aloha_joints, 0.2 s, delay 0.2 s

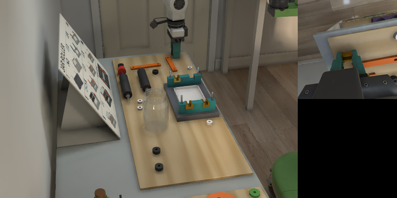R joints 91 88 -101 105 -95 79 9, 664 -265 23, 0 1 -100, -10 100 1, 25. Torso joints 329. Base. Camera 884 1283 796, -6 -84 -54, -100 8 -3
[1.596, 1.537, -1.770, 1.833, -1.650, 1.386, 0.150, 0.26, 0.329, 0.000, 0.000, 0.000]

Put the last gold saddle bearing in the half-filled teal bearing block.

[1.598, 1.554, -1.753, 1.842, -1.631, 1.399, 0.154, 0.16, 0.329, 0.000, 0.000, 0.000]
